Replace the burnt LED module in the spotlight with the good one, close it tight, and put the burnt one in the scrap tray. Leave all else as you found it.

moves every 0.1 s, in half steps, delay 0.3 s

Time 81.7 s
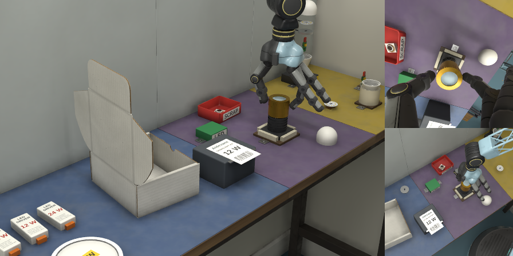C526 R561674662500600499596500473063t500456676i530625657m500542678r470622659e654540685

hold
Rt500503501m500496500r500503497
Rt500507501m500493500
R503500499500502500500t500510500m500495500
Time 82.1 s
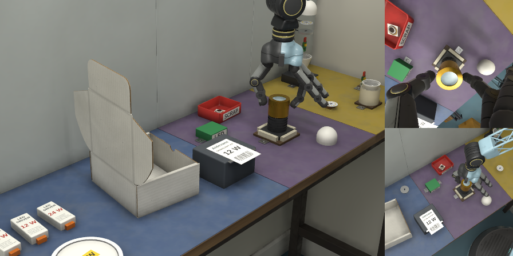C526 R561674662500600499599499484063t500456676i530625657m500542678r470622659e655541686

R503502499t500505500m500499500r500503497
R502502501500524500500t500501499m500498499
R502502501500562500500t500509497i500496503m500484496r500501499
R503500499500592500500t500519495i500493506m500470491r500498501
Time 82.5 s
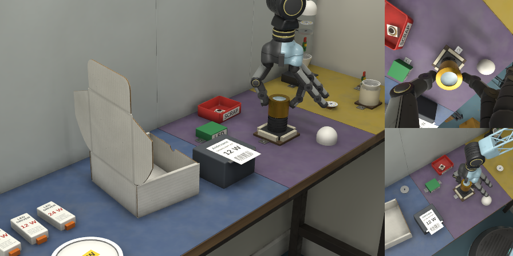C526 R562674662500600499598499483054t500461676i530625657m500538678r470621660e655541686

R501500498500604500500t500526492i500493506m500463487r500495504
R500498500500606500500i500492506r500493505
R500498500500606500500i500492506r500495504
R500498500500606500500i500492506r500497502
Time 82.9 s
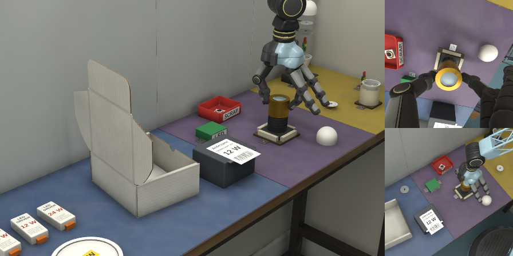C526 R562674662500600499574499432051t500461676i530619661m500535677r470615665e651533675

R500498500501606498500i500492505
R501500498501604498500i500492505r500500499
R501498498502602501500i500492505r500501499
R503498499502600501500i500492505e484482453
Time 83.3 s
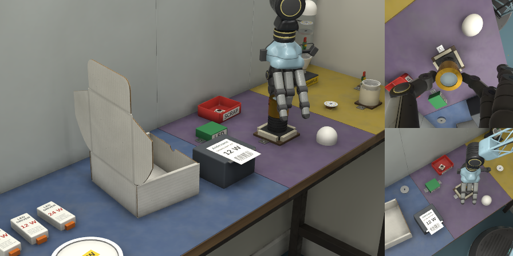C526 R562674662500600499506499400050t500462675i530610669m500536677r470607671e646526662

R500500500500600500500
R500500500500600500500
R501500498501598498500
R501498498501596498500
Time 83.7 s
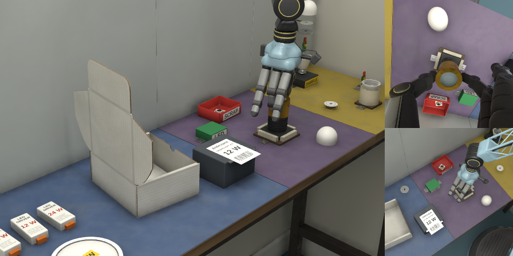C526 R562674662499600500437499422050t500462675i530600674m500536677r470603673e642522652

R500500500500596500500
R502500501500596500500
R501498498501594498500
R501500498501594498500e489496479
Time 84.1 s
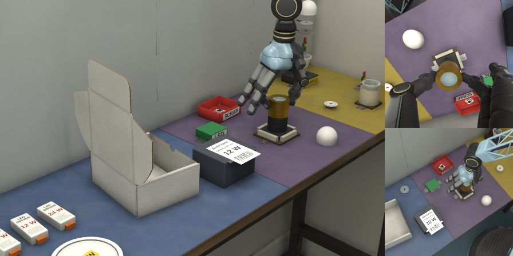C526 R561675662499600500402499481050t500462675i530599675m500536677r470603673e638520644

R501500498503594499500
R502500501502594501500
R501498498500592500500
R501498498500592500500
